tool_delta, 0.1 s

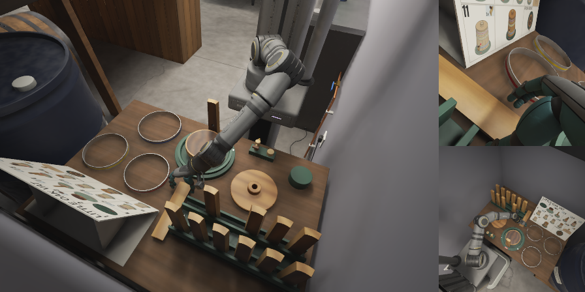R -116 744 407, -1 98 -19, -94 5 35, 60, tips 13 3 105, 20 76 106, 5 76 105. Base. Camera 1557, 1 78 63, 100 -2 0

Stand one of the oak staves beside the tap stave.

R497502516500500500499t500500500i500500500m500500500 B500500500
